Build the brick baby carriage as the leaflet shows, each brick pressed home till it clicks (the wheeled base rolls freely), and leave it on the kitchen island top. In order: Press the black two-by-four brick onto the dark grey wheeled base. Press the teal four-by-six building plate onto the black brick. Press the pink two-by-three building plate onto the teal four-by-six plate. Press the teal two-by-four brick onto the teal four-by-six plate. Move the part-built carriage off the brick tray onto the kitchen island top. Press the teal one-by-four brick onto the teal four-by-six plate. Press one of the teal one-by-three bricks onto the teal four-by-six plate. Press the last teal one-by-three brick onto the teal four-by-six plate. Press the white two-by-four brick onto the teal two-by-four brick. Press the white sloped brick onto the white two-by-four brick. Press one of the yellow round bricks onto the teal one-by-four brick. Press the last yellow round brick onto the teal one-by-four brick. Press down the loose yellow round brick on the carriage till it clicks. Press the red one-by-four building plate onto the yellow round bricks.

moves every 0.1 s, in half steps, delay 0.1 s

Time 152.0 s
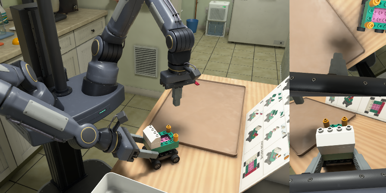C531 R505644406580549534539500408063e399564376 L528627446500600501408500461000e499531508

L531498589
L531500589500500500500
L529500588
L530498590
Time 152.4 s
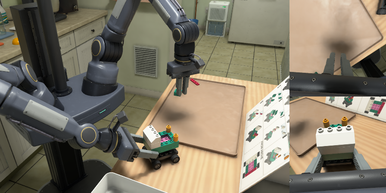C531 R505644406580549534539500408063e399564376 L535627464500600500408500461013e496528520

L529498588
L531498587
L531500587500500500500
L531500587
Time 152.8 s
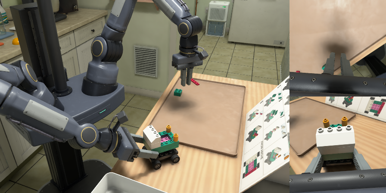C531 R505644406580549534539500408063e399564376 L541627483500600500408500461013e493527529

L531500589
L531498589
L529498588
L529500586
